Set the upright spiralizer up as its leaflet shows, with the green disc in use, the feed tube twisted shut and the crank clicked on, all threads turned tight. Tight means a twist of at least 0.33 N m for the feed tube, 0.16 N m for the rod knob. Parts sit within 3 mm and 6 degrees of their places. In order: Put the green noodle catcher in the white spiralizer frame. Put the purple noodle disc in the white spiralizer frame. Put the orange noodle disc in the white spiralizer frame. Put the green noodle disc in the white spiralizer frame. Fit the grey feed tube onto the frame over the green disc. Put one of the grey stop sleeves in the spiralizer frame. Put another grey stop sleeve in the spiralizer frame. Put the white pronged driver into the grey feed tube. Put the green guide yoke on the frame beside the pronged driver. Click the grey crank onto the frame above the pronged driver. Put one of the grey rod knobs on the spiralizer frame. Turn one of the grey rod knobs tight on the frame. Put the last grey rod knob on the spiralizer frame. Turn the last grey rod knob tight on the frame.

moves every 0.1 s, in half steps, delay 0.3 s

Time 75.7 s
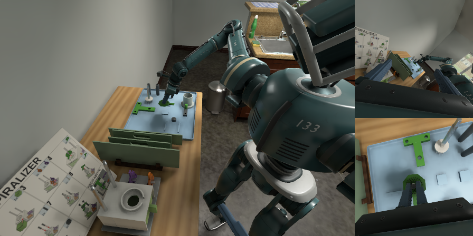C542 R482652452460592504510500599012e563565474 L504573271461510591582459540110e580618235

R480462381
R480462383
R482462383
R484462382
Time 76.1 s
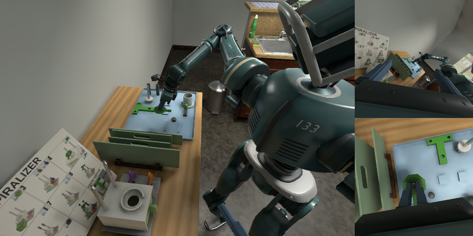C542 R478644426461592504509500600012e548572474 L504573271461510591582459540110e580618235

R490462381500498500500
R494464382
R490466381
R483472379e385542388
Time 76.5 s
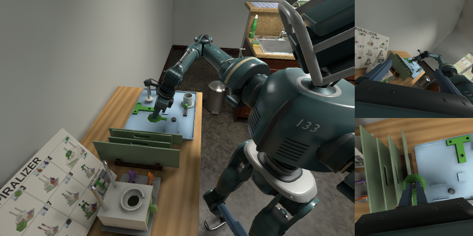C542 R474636401461592504509500600012e522584466 L504573271461511591582459540110e580618235

R479486378e399532380
R480504375e418528374
R482516375e435526376
R486522374e450512378
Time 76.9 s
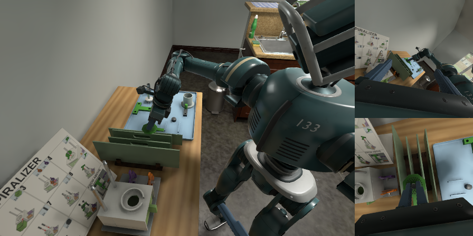C542 R470629372461592504509500600012e497593443 L504573271461511591582459540110e580618235

R487524376e462500384
R487522376498498500500e473496387
R486524382e484504391
R488524392
